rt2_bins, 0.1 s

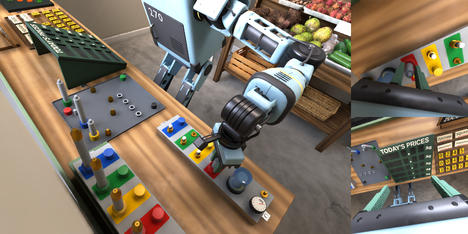R 438 -193 374, 0 0 -100, 0 -100 0, 110. L 407 591 71, 0 0 -100, -61 -79 0, 27. Base. Camera 739 676 575, -53 -43 -73, -72 68 12

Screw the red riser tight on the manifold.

0 128 128 128 128 128 128 0 128 128 128 128 128 169 193 128 128 128
